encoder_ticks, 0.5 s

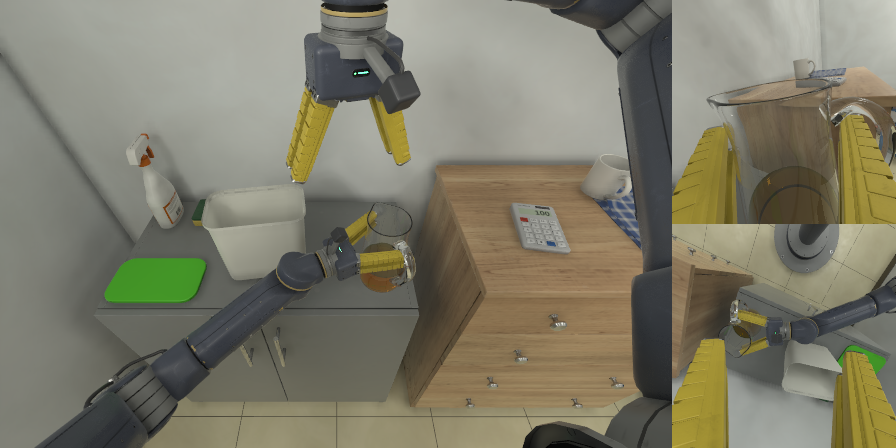R joints 113 34 -82 120 -105 121 -136, 429 -123 1249, 0 0 -100, -5 100 0, 110. L joints 36 7 -63 85 -66 21 -91, 540 -265 954, 18 -98 8, -98 -18 -4, 106. Camera 99 -20 1487, 68 -18 -71, -25 -97 0
3329,2440,1113,3413,857,3424,505,110,2463,2123,1330,3010,1302,2292,1017,106

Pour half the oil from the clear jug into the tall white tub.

3329,2440,1113,3413,857,3424,505,110,2463,2124,1327,3010,1301,2290,1020,110
